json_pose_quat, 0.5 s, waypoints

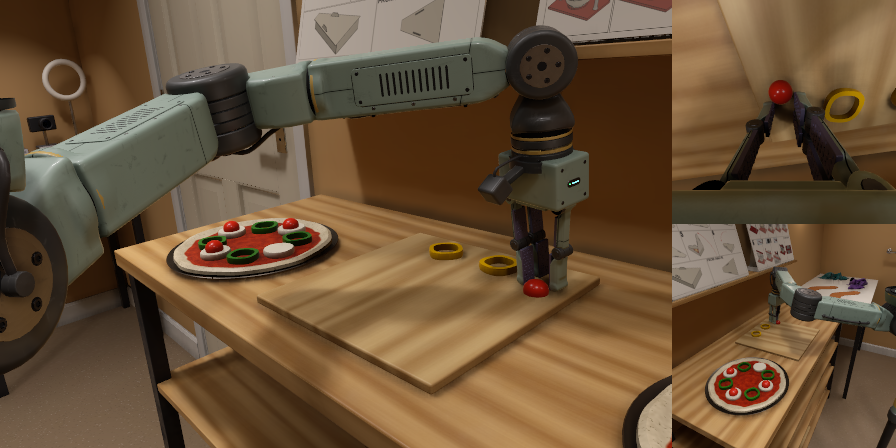R 792 87 35, 11 4 -99, -9 99 3, 25. Base. Camera 344 -388 300, 35 89 -29, 92 -38 -8
{"arm": {"position": [0.792, 0.087, 0.035], "rotation": [0.056, -0.046, 0.997, 0.019], "gripper": 0.025}, "base": [0.000, 0.000, 0.000]}

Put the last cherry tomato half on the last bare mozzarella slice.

{"arm": {"position": [0.774, 0.082, 0.063], "rotation": [0.003, -0.043, 0.999, 0.002], "gripper": 0.040}}
